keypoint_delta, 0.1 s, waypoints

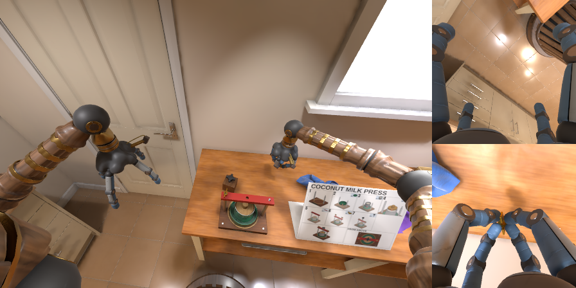R 369 757 593, 7 99 8, -72 -1 70, 16, tips 0 -20 177, 13 1 177, 1 15 178, -18 -2 177. L -337 555 365, 0 100 0, 99 0 -11, 195, tips 0 110 179, 110 0 179, 0 -110 179, -110 0 179. Base. Camera 1749, 0 71 71, 100 0 0

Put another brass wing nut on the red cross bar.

R452428413489501503513501485t500503498i486500492m499488494r513507493 L499501501501499499501499499 B500500500
